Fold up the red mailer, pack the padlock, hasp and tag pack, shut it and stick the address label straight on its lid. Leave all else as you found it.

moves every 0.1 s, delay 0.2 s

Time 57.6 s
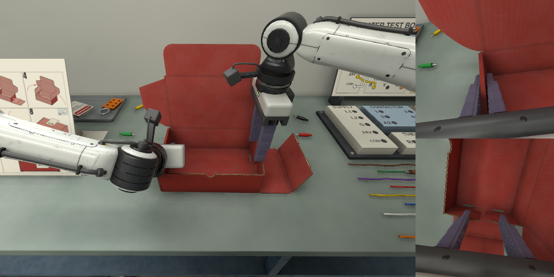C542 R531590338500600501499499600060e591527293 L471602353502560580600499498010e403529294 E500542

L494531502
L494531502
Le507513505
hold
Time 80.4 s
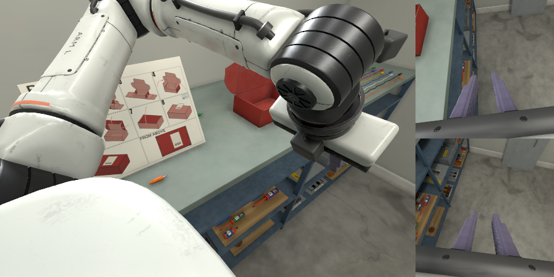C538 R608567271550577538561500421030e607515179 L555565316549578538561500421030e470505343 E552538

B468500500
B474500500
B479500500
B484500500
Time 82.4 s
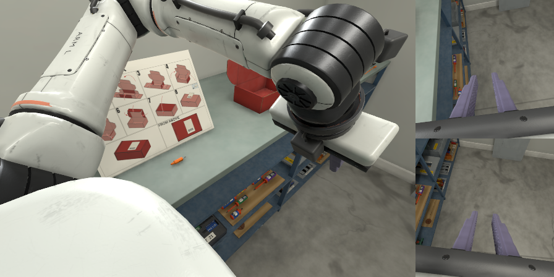C538 R608567271550578538561500421030e606515179 L555565316549578538561500421030e467505342 E552538

B469501448
B466502444
R500499499 B464502440
B461502436
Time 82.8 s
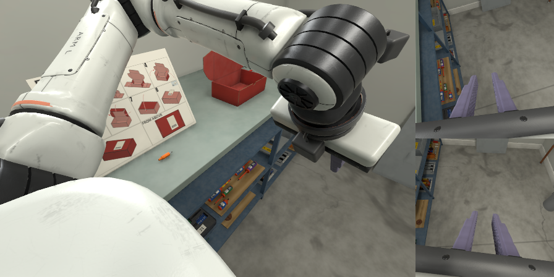C538 R608567271550578538561500421030e607515180 L555565316549578538561500421030e467505342 E552538

B459503432
R500500499 L500499499 B457503429
B456503426
B454503424
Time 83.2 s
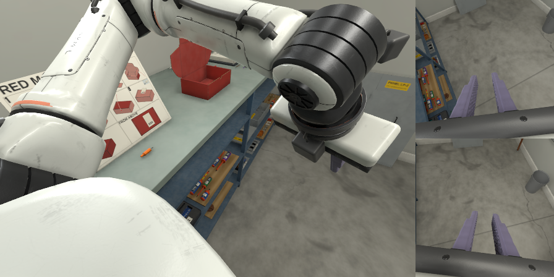C538 R608567271550578538561500421030e608515181 L555565316549578538561500421030e466505343 E552538

B453504422
B452504420
B451504418
B450503417
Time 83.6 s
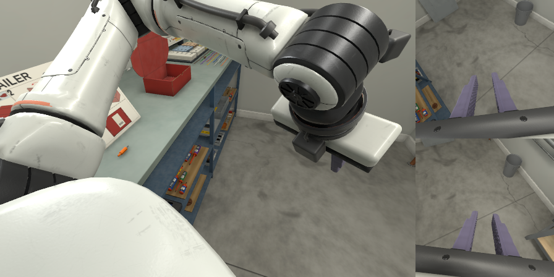C538 R608567271550578539561500421030e608515182 L555565315549578538561500421030e466505343 E552538

B449504416
B449504416
B450504416
B450504417
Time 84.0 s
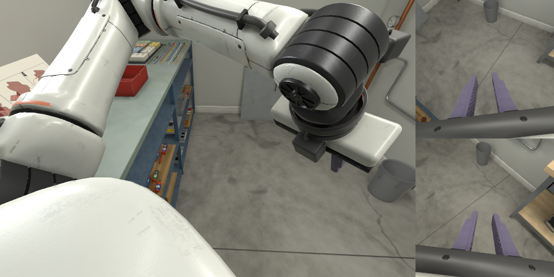C538 R608567271550578539561500421030e608515182 L555565315549578538561500421030e466505343 E552538

B451504417
B451504419
B452503421
B454503423
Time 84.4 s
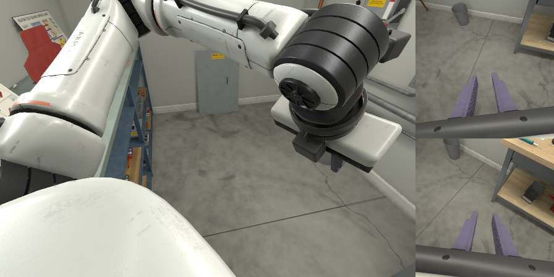C538 R608567271550577539561500421030e608515182 L555565315549578538561500421030e466505343 E552538

B455503425
B457503428
B459503431
B461502435
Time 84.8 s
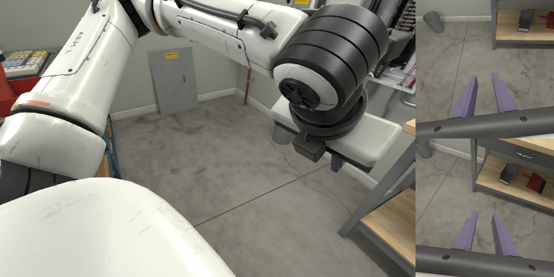C538 R608567271550577539561500421030e608515181 L555565315549578538561500421030e467505342 E552538

B463502438
B465502442
R500500501 B468502447
B471501452
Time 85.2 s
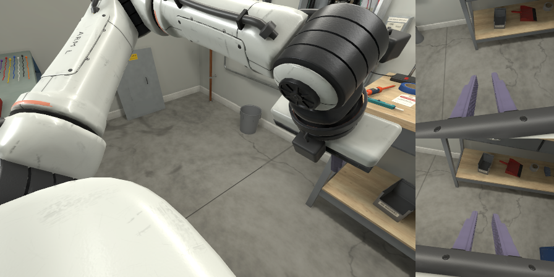C538 R608567271550577539561500421030e607515180 L555565315549578538561500421030e467505342 E552538

L500501501 B474501457
B477501462
B480500467
R499500501 B483500472
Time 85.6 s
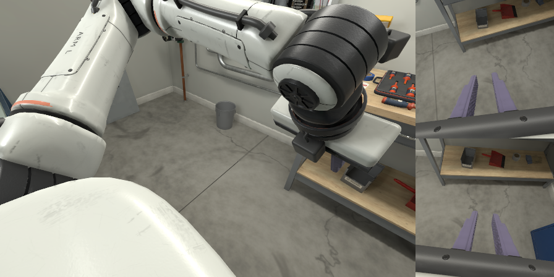C538 R608567271550577539561500421030e606515179 L555565316549578538561500421030e467505342 E552538

R500501501 L500500500 B486500477
B490500483
R500500501 L499500501 B494500489
R500500501
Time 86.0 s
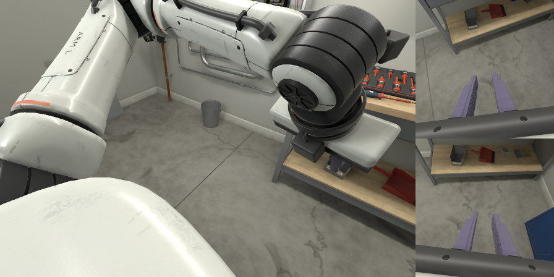C538 R608567271550577538561500421030e605515177 L555565316549578538561500421030e468505342 E552538

B499500501
B500500508
B500500516
B500500523
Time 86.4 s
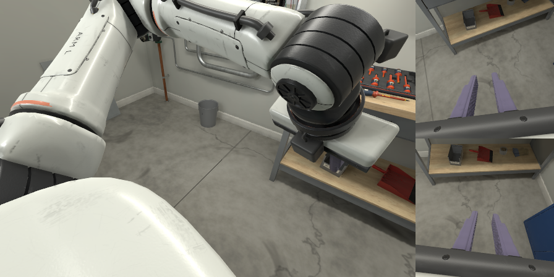C538 R608567271550578538561500421030e604515176 L555565316549578538561500421030e468505342 E552538

R500500501 L500500501 B500500530
L499500501 B500500537
R499500501 B500500543
B499500549
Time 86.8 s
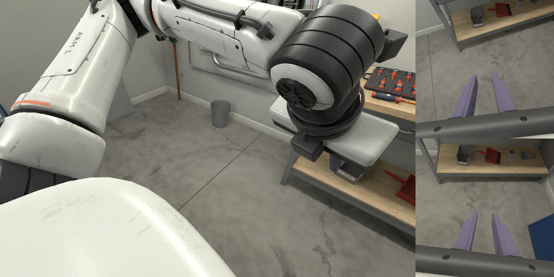C538 R608567271550578538561500421030e604515175 L555565316549578538561500421030e469505342 E552538

B499500555
R500500500 B500500560
B501500565
L500500501 B500500570
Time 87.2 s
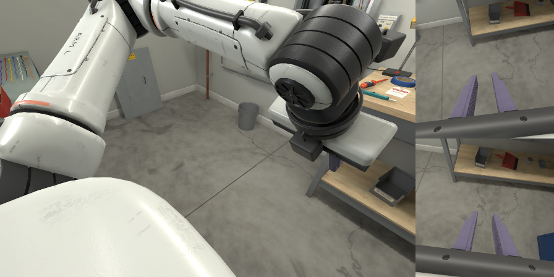C538 R608567272550578538561500421030e604515175 L555565316549578538561500421030e470505342 E552538

B500500573
B500500576
B500500579
R500500501 B500500581
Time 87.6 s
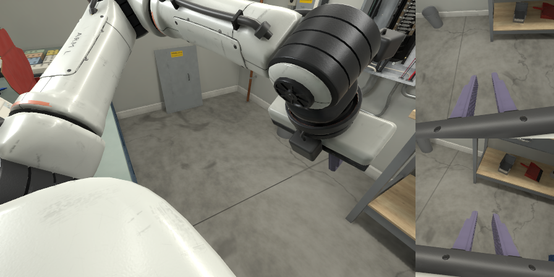C538 R608567272550578538561500421030e604515174 L555565316549578538561500421030e471505342 E552538

L499500500 B500500581
B500500582
B500500582
B500500581
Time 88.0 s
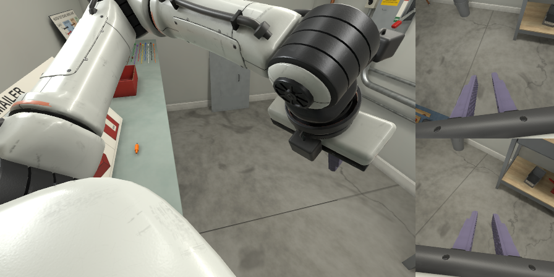C538 R608567272550578538561500421030e603515174 L555565316549578538561500421030e471505342 E552538

B500500579
B500500577
B500500575
B500500572
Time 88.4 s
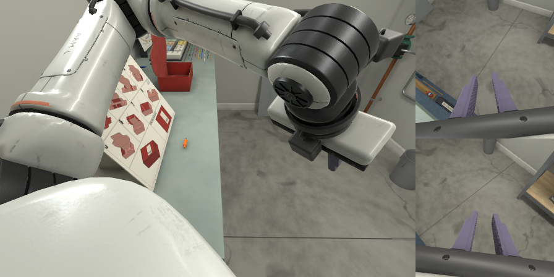C538 R608567272550578538561500421030e603515174 L555565316549578538561500421030e471505342 E552538

B500500567
R500500499 B500500562
B500500557
L501500499 B500500552
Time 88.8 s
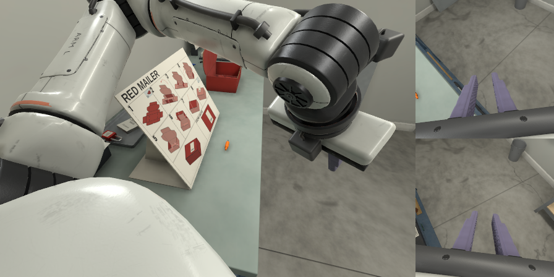C538 R608567272550578538561500421030e604515175 L555565316550578538561500421030e470505342 E552538

B500500546
B500500540
R500500499 B500500533
B500500526
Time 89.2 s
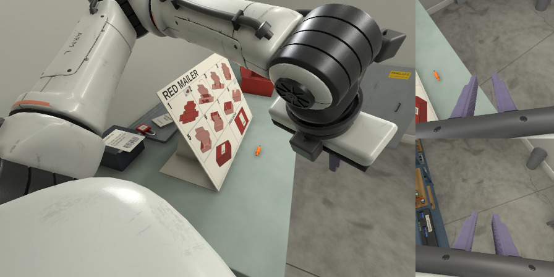C538 R608567272550578538561500421030e604515176 L555565316549578538561500421030e469505342 E552538

B500500519
B500500512
R501500499 L501500499
hold
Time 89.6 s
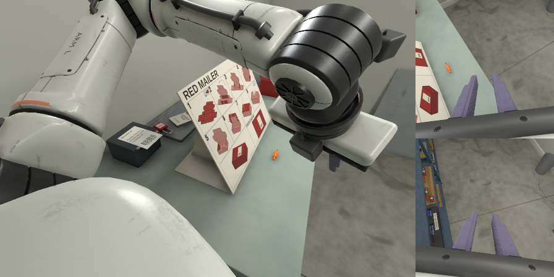C538 R608567271550578538561500421030e605515177 L555565316549578538561500421030e468505342 E552538

hold
hold
hold
L487489516499499501540
L475478531497498503540
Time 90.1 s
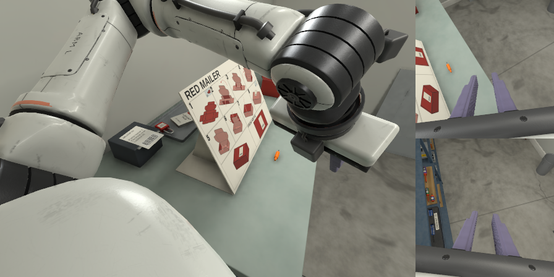C538 R608567271550578538561500421030e605515177 L555565316549578538561500421030e468505342 E552538

L469475537497498503540
L470475537497498504540
L471475536497497504540e464509499
L471475536497497504530e469507497
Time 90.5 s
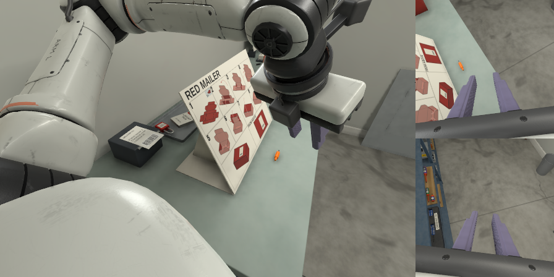C538 R608567271550578538561500421030e605515177 L546557326546581537563499422046e453509344 E552538

L470475537498497504500
L470475537498497504500
L471475537497497504500
L471475537497497504500
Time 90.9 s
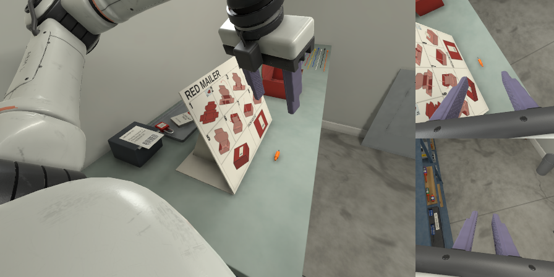C538 R608567271550578538561500421030e605515177 L533546343540585534565499424070e439513343 E552538

L470477537498497503500
L469478537499497502500e490501497
L468481538500497502500e490501497
L468484539501497501500e490503497
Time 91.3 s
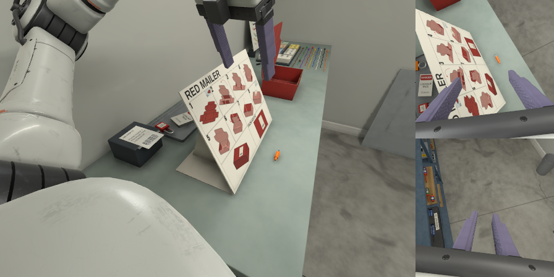C538 R608567271550578538561500421030e605515177 L520535359535588531568499427098e433516343 E552538

L468487541502496500500
L467488541502496499500
L467491540502496499500
L468494538501496500500
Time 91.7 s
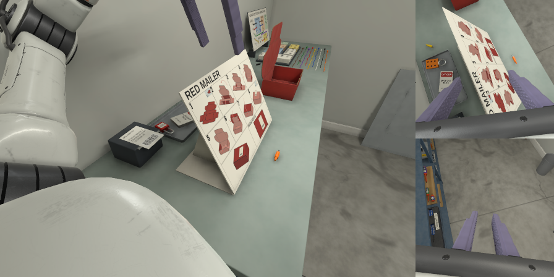C538 R608567271550578538561500421030e605515177 L506528376533589532571499429098e429517341 E552538

L470503533500496502500
L473515527498497504500
L477528520494497506500
L480538514492497507500
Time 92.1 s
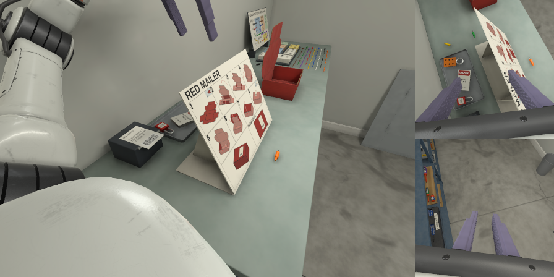C538 R608567271550578538561500421030e605515177 L492526393531589534574499433098e427520341 E552538

L481546509490498509500e497506500
L482550505489498510500e499506501
L483550504489498510500
L482551504489498510500
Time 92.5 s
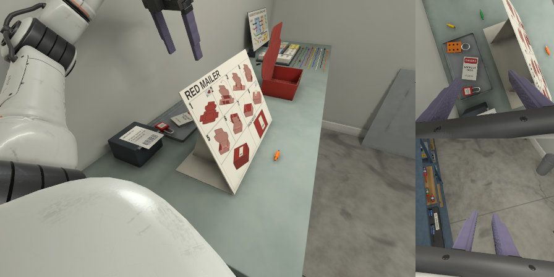C538 R608567271550578538561500421030e605515177 L482542400520595523576499436098e426523342 E552538

L481551503489498509500
L479550501489498508500
L478549500490498508500
L477548499490499508500
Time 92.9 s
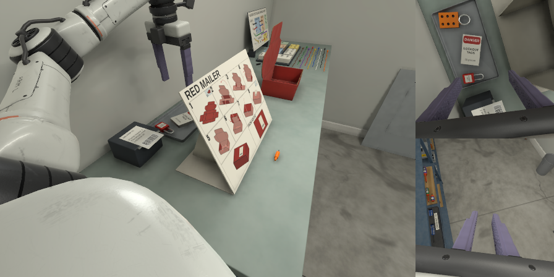C538 R608567271550578538561500421030e605515177 L474565401505600506578500438098e427527343 E552538

L476548499490499508500
L478544499492498507500e506505503
L487527499495499504500
hold
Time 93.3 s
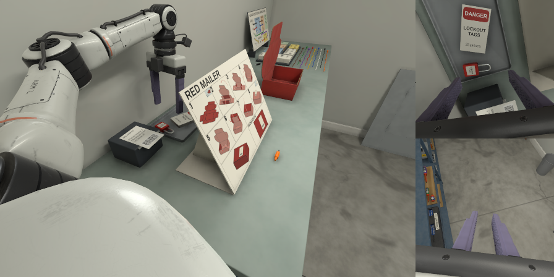C538 R608567271550578538561500421030e605515177 L464587401493599490580500440098e429531345 E552538

hold
L500499500
L499502500
L498513502500502500500
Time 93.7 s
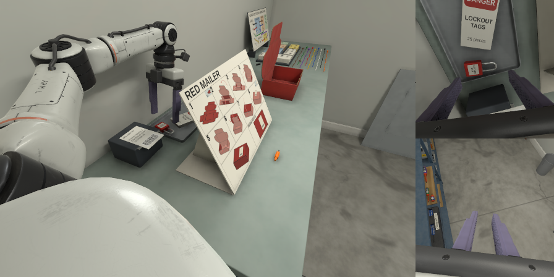C538 R608567271550578538561500421030e605515177 L461594401489598486580500440098e431531345 E552538

L496523503500503500500
L496525503500503500500
L498522502
L500519501
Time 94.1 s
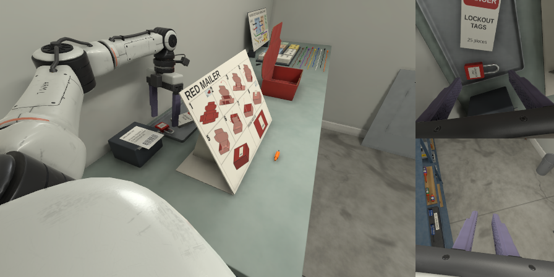C538 R608567271550578538561500421030e605515177 L460599401489598486579500438098e430533345 E552538

L500517500
L500510500
hold
hold
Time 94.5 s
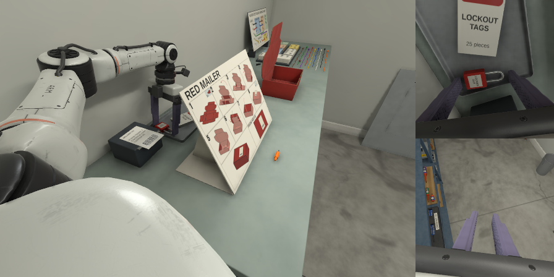C538 R608567271550578538561500421030e605515177 L459608402489598486578500437098e431535346 E552538

L500500500500501500460
L500500500500501500460
L500500500500500500460
L500499500500500500460
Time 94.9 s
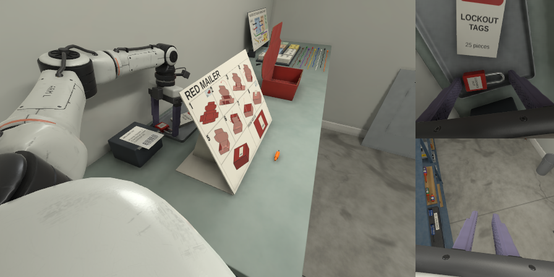C538 R608567271550578538561500421030e605515177 L459609402489598486577500437098e431535346 E552538

L500500500500500500490
L500500500500500500490
L500498500500500500490
L500490500
L500481500
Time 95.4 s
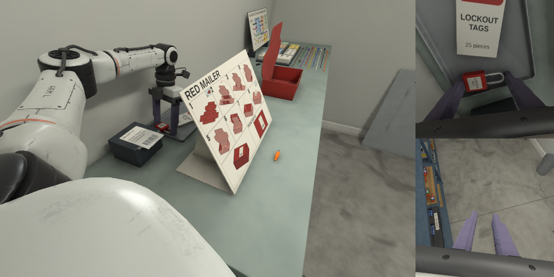C538 R608567271550578538561500421030e605515177 L459609402489598486577500437082e431535346 E552538

L500477500
L500479499
L500487499
hold
